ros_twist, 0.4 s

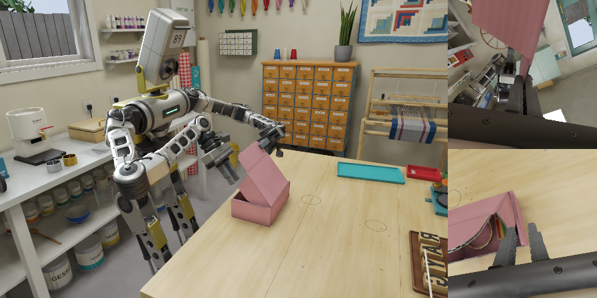R 442 -145 164, 59 -1 -81, -9 -99 -5, 19. L 464 59 209, -4 -100 0, 77 -4 63, 2. Base. Camera 813 -962 624, -41 83 -37, 90 43 -3

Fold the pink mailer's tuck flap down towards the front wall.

right_twist: {linear: {x: 0.110, y: 0.030, z: 0.045}, angular: {x: 0.34, y: 0.51, z: 0.18}}
right_gripper: {position: 0.000}
left_twist: {linear: {x: -0.058, y: 0.002, z: -0.058}, angular: {x: -0.02, y: -0.46, z: 0.01}}
left_gripper: {position: 0.000}
cmd_vel: {linear: {x: 0.000, y: 0.000}, angular: {z: 0.000}}
